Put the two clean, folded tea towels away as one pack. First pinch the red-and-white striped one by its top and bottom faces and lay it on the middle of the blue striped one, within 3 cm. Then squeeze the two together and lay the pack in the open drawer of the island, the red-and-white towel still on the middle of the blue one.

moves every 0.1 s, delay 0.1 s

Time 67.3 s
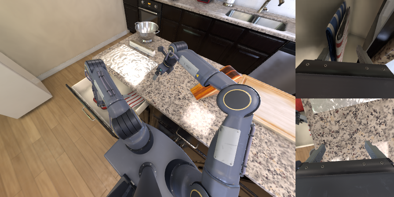C560 R522624376477594525573500569110e571566291 L462689365587537533529408527066e432592355

hold
L500504499496501505500
L498508498491500510500
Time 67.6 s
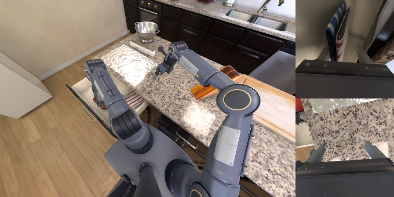C560 R522624376477594525573500569110e571566291 L462689365587537533529408527066e432592355

L495506494490500512500
L490503489490500511500
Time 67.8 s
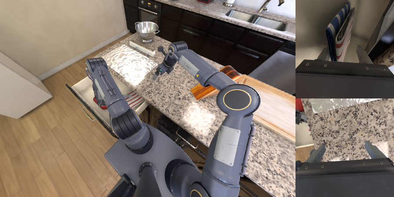C560 R522624376477594525573500569110e571566291 L462691365584545530535412533066e435589356

L483500483491500510500
L480495481492500509540
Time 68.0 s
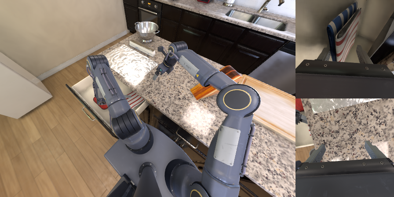C560 R522624376477594525573500569110e570566291 L459692362579556525544420541066e438584356

L483479484494500507540
L489464489496501504540
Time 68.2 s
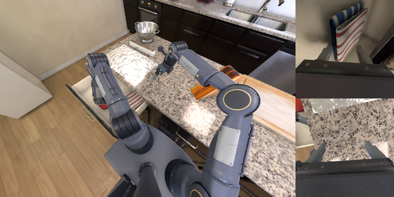C560 R522624376477594525573500569110e571566291 L456691359576561523548424544066e439582355

L494455492498501502540
L495450494499500501540
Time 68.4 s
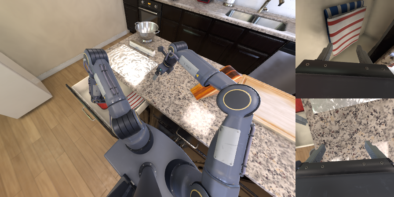C560 R522624376477594525573500569110e571566291 L453684357573565521551427546069e441574353

L495449494500500500526
L495449494
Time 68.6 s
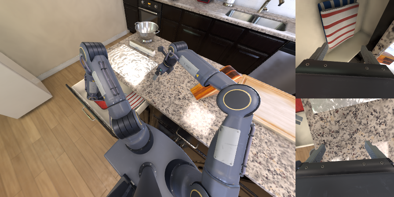C560 R522624376477594524573500569110e571566291 L452673356573566520552428547098e444564348

L495451494
L496454495
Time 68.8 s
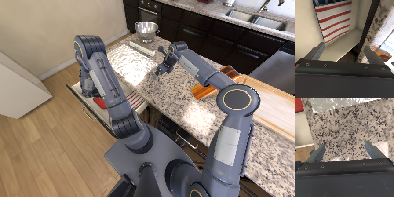C560 R522624376477594524573500569110e571566291 L450662355573566520552428547110e446555342

L497465496
L498478496
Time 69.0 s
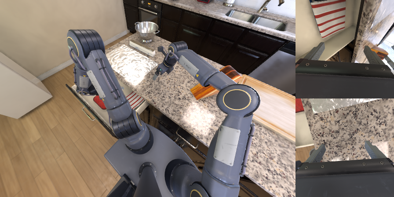C560 R522624376477594524573500569110e570566291 L449651354573566520552428547110e449547335

L499489498
hold
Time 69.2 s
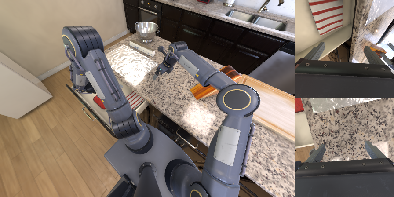C560 R522624376477594525573500569110e570566291 L449646353573566520552428547110e450544331

hold
hold
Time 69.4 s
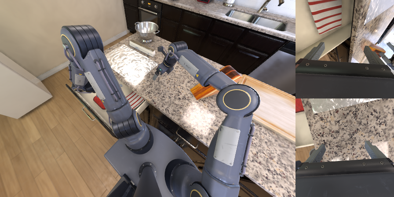C560 R522624376477594525573500569110e570566291 L449646353573565520552428547110e451543331

hold
hold
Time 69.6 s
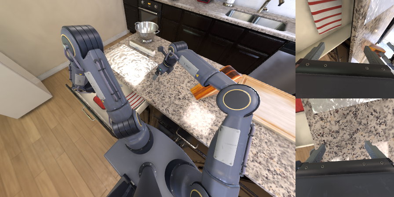C560 R522624376477594525573500569110e570566291 L449646353573565520551428547110e450544331

hold
hold
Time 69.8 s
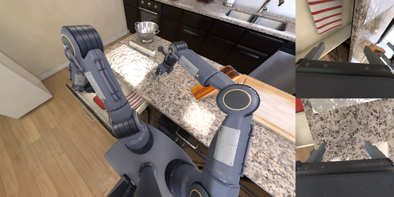C560 R522624376477594525573500569110e571566291 L449646353573565520551428547110e450544331

hold
hold
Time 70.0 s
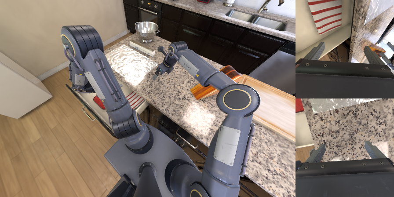C560 R522624376477594525573500569110e571566291 L449646353573565520551428547110e450544331

done
